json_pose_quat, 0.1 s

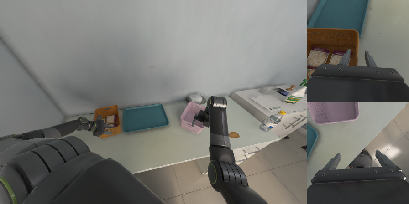R 599 1 228, 0 0 -100, 0 -100 0, 110. L 323 568 93, 56 -33 -76, -60 -80 -9, 44. Camera 125 51 759, 63 42 -65, 55 -83 0
{"right": {"position": [0.599, 0.001, 0.228], "rotation": [0.001, 1.000, -0.001, -0.001], "gripper": 0.110}, "left": {"position": [0.323, 0.568, 0.093], "rotation": [0.069, 0.884, -0.311, 0.341], "gripper": 0.044}}

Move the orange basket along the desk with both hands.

{"right": {"position": [0.600, 0.002, 0.227], "rotation": [0.000, 1.000, -0.001, -0.001]}, "left": {"position": [0.322, 0.567, 0.094]}}
